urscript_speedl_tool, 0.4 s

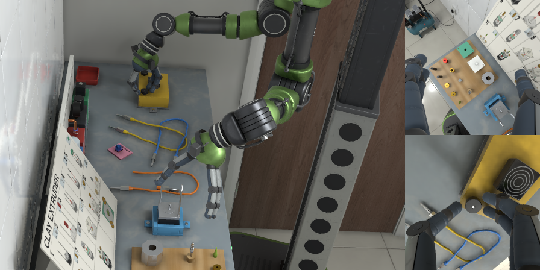R -52 1216 1828, 4 100 2, 80 -4 59, 30, tips 0 -24 145, 12 23 147, -12 23 147. L 78 996 1086, -34 83 -44, -79 0 61, 126, tips 0 75 145, 12 -74 147, -12 -74 147. Base. Camera 1281, 7 60 80, 99 -12 0

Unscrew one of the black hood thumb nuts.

speedl(in_tool([0.000, -0.002, -0.001, 0.01, 0.02, -0.01]), a=5) # right
rq_move(209) # right
set_thumb([0.000, 0.011, 0.000]) # right
set_index([0.000, -0.013, 0.000]) # right
set_middle([0.000, -0.013, 0.000]) # right
speedl(in_tool([0.000, 0.000, 0.000, 0.00, 0.00, 0.00]), a=5) # left
rq_move(0) # left
set_thumb([0.000, 0.000, 0.000]) # left
set_index([0.000, 0.000, 0.000]) # left
set_middle([0.000, 0.000, 0.000]) # left
set_base([0.000, 0.000, 0.000])
